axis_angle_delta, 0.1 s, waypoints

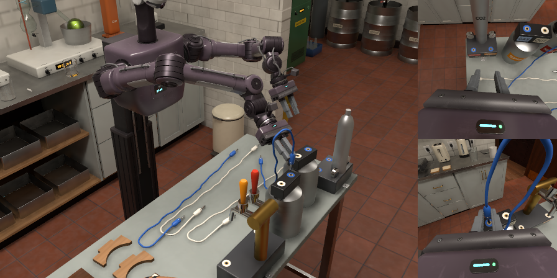R 728 -48 273, 84 -30 -46, -34 -94 0, 16. L 569 262 245, 57 -9 -82, -16 -99 0, 32. Base. Camera 1248 -1088 1041, -54 66 -52, 78 63 -2

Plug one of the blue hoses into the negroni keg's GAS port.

right position: 0.1 -0.2 -0.4; gripper: 0.0
left position: 0.0 0.0 0.0; rotation: 1.00 -0.01 0.09 0.1
base: -0.1 0.0 0.0
